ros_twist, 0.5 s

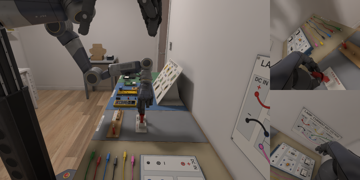R 488 -258 490, 0 0 -100, 100 0 0, 96, tips 15 -12 123, 21 106 124, 4 106 125, -13 107 122, -28 104 102. L 508 124 110, 0 0 -100, 0 100 0, 10, tips 15 -34 124, 24 -59 125, 6 -60 124, -10 -42 59, -21 -41 54. Base. Camera 548 -510 482, -11 92 -38, 99 12 0

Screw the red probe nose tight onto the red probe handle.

right_twist: {linear: {x: 0.000, y: 0.000, z: 0.000}, angular: {x: 0.00, y: 0.00, z: 0.00}}
right_gripper: {position: 0.096}
right_thumb: {thumb_x: 0.000, thumb_y: 0.000, thumb_z: 0.000}
right_index: {index_x: 0.000, index_y: 0.000, index_z: 0.000}
right_middle: {middle_x: 0.000, middle_y: 0.000, middle_z: 0.000}
right_ring: {ring_x: 0.000, ring_y: 0.000, ring_z: 0.000}
right_little: {little_x: 0.000, little_y: 0.000, little_z: 0.000}
left_twist: {linear: {x: 0.002, y: 0.001, z: 0.001}, angular: {x: 0.00, y: 0.00, z: -1.56}}
left_gripper: {position: 0.000}
left_thumb: {thumb_x: -0.001, thumb_y: -0.001, thumb_z: 0.000}
left_index: {index_x: 0.000, index_y: -0.002, index_z: 0.002}
left_middle: {middle_x: 0.000, middle_y: -0.001, middle_z: 0.000}
left_ring: {ring_x: 0.000, ring_y: 0.000, ring_z: 0.000}
left_little: {little_x: 0.000, little_y: 0.000, little_z: 0.000}
cmd_vel: {linear: {x: 0.000, y: 0.000}, angular: {z: 0.000}}
